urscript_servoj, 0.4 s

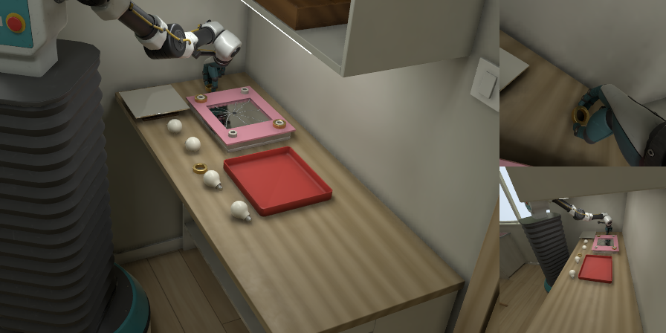R joints 38 20 42 46 -58 -56, 576 -365 17, 0 0 -100, 86 50 0, 36, tips 16 25 123, 23 76 125, 6 77 125, -10 40 62, -21 40 56. Torso joints 431. Base. Camera -1415 -756 1033, 83 10 -55, 16 -99 6
servoj([0.6659, 0.3459, 0.7304, 0.7980, -1.0076, -0.9747])
rq_move(160)
set_thumb([0.016, 0.025, 0.123])
set_index([0.023, 0.076, 0.125])
set_middle([0.006, 0.077, 0.125])
set_ring([-0.010, 0.040, 0.062])
set_little([-0.021, 0.040, 0.056])
set_torso([0.431])
set_base([0.000, 0.000, 0.0000])

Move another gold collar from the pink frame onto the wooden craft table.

servoj([0.4154, 0.4242, 1.2363, 0.7996, -1.1724, -0.7270])
rq_move(146)
set_thumb([0.015, 0.021, 0.124])
set_index([0.023, 0.079, 0.125])
set_middle([0.006, 0.080, 0.125])
set_ring([-0.010, 0.040, 0.063])
set_little([-0.021, 0.040, 0.057])
set_base([0.000, 0.000, 0.0001])
